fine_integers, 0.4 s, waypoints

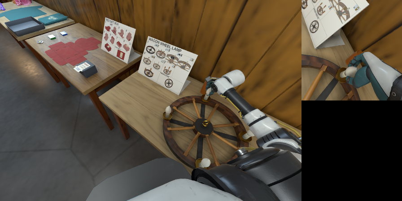R 446 -570 917, -1 2 -100, 91 -42 -2, 26, tips 14 25 124, 25 66 126, 7 67 125, -10 40 60, -21 40 54. Base. Camera 67 -33 1503, 58 -21 -78, -34 -94 0
44564,-56958,91651,-26275,-16851,55,2649,1423,2527,12421,2467,6616,12563,659,6735,12500,-959,4017,5967,-2095,3972,5393,0,0,0

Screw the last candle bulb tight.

44527,-57092,91681,-30905,-5001,176,1191,1703,3827,12119,2302,5829,12348,632,6094,12265,-1007,4151,5698,-2094,4025,5189,4,10,1
